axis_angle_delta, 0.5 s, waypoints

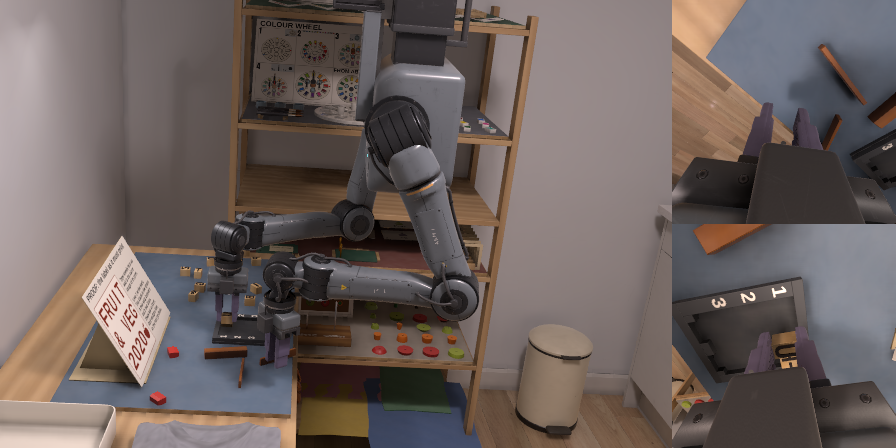R 400 -6 63, 0 0 -100, 100 6 0, 27. L 256 218 82, 0 0 -100, 63 -78 0, 26. Base. Camera 158 1669 920, -1 -94 -33, -100 -2 8

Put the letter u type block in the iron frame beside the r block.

right position: 0.1 -0.3 -2.0; rotation: 0.60 -0.76 -0.25 0.1; gripper: 1.9
left position: 0.0 0.0 0.0
base: 0.0 0.0 0.0
